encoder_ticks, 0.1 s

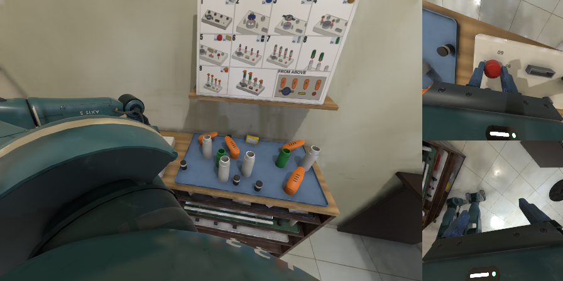R joints 90 92 -68 132 -75 106 -138, 282 -361 257, 0 0 -100, 0 -100 0, 110. L joints 80 126 -98 120 -93 73 -143, 168 544 99, 0 0 -100, -69 73 0, 35. Torso joints 415. Base. Head 49 41. Camera 84 64 531, 49 57 -66, 76 -65 0
3070,3098,1273,3552,1195,3253,479,110,2961,3485,929,3408,991,2876,417,35,415,0,0,2048,2610,2518

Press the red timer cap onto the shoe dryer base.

3070,3098,1273,3552,1195,3253,479,110,2955,3486,906,3382,980,2848,413,27,415,0,0,2048,2609,2517
